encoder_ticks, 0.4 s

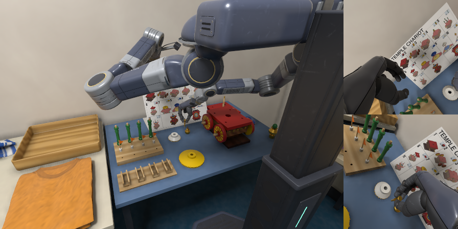R joints 13 47 -89 88 20 -62 47, 442 92 98, 0 1 -100, 83 56 1, 4, tips 15 36 124, 24 54 125, 7 57 125, -10 41 57, -22 41 51. L joints 58 75 -71 107 59 -81 33, 511 219 322, 0 0 -100, -99 17 0, 24, tips 15 -27 125, 24 -66 125, 6 -66 125, -10 -41 66, -21 -39 60. Torso joints 658. Base. Camera -343 458 625, 82 -30 -49, -35 -94 -2
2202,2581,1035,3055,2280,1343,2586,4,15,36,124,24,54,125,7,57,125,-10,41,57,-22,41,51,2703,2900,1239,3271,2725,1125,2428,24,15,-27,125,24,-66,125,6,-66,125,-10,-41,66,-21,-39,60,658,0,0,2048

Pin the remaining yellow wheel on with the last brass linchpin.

2393,2559,1001,3159,2247,1269,2614,0,16,51,118,22,45,122,6,48,121,-11,42,56,-22,42,51,2703,2899,1238,3271,2723,1125,2428,24,15,-27,125,24,-66,125,6,-66,125,-10,-41,66,-21,-39,60,659,0,0,2048
